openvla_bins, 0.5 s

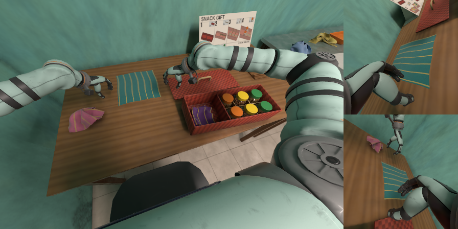R 1 -144 548, -10 50 86, -89 -43 14, 44, tips 13 11 104, 18 67 105, 4 67 106. L -320 -110 563, -4 51 86, -33 80 -49, 44, tips 13 -11 105, 18 -68 106, 3 -68 105. Base. Head -17 52. Camera 543, 4 -51 -86

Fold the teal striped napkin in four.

92 100 161 122 160 169 138 128 128 128 128 128 128 128 128 128 129 101 148 130 107 94 139 128 128 128 128 128 128 128 128 128 128 128 128 128 128
